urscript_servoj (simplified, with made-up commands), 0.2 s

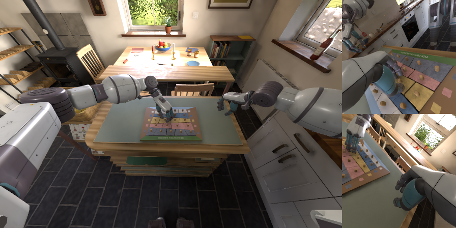R joints 74 75 -77 117 62 -44 24, 619 -330 145, 5 1 -100, 90 42 5, 26, tips 21 35 153, 33 81 154, 9 82 155. L joints 85 32 -92 79 121 -72 -86, 637 42 50, -8 -4 -100, 54 84 -8, 25, tips 21 -35 153, 34 -81 154, 9 -81 154. Torso joints 546. Base. Head 0 49. Camera 135 0 663, 66 0 -75, 0 -100 0
right: servoj([1.2981, 1.3129, -1.3352, 2.0410, 1.0758, -0.7655, 0.4259])
right: rq_move(198)
right: set_thumb([0.021, 0.035, 0.153])
right: set_index([0.033, 0.081, 0.154])
right: set_middle([0.009, 0.082, 0.155])
left: servoj([1.4807, 0.5566, -1.6097, 1.3767, 2.1062, -1.2485, -1.4937])
left: rq_move(201)
left: set_thumb([0.021, -0.035, 0.153])
left: set_index([0.034, -0.081, 0.154])
left: set_middle([0.009, -0.081, 0.154])
set_torso([0.546])
set_base([0.000, 0.000, 0.0000])
set_head([0.0015, 0.8495])

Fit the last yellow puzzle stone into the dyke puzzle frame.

right: servoj([1.2984, 1.3141, -1.3348, 2.0424, 1.0757, -0.7652, 0.4263])
right: rq_move(199)
left: servoj([1.4915, 0.5661, -1.5991, 1.3923, 2.1083, -1.2595, -1.4798])
left: rq_move(185)
left: set_thumb([0.021, -0.029, 0.153])
left: set_index([0.033, -0.082, 0.154])
set_base([0.000, 0.000, 0.0003])
set_head([0.0010, 0.8478])
